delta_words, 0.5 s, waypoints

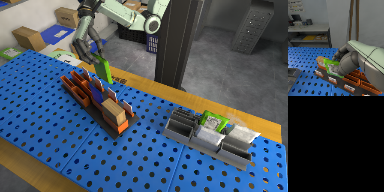R -183 421 563, 48 81 -34, -61 3 -79, 16, tips 20 40 148, 31 75 150, 9 75 149, -13 52 68. Camera 774, 1 76 65, 100 -1 0

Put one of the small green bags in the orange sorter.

R left 91 down 45 away 35 cw 5 tipleft 2 close 15t503522492i499488496m499490496r500500500
